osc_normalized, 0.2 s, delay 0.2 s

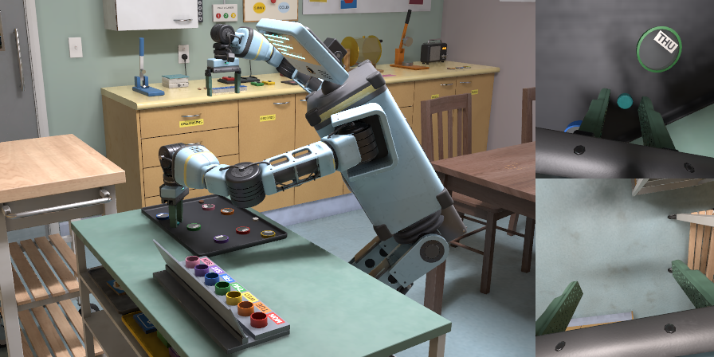R 524 -342 335, 1 0 -100, 76 65 1, 110. L 611 169 16, 1 0 -100, 18 98 1, 36. Base. Camera 223 1935 702, 6 -95 -29, -100 -6 0

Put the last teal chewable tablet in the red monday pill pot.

[0.000, 0.000, 0.000, 0.000, 0.000, 0.000, -1.00, 0.000, 0.000, 0.000, 0.000, 0.000, 0.000, 0.71, 0.000, 0.000, 0.000]
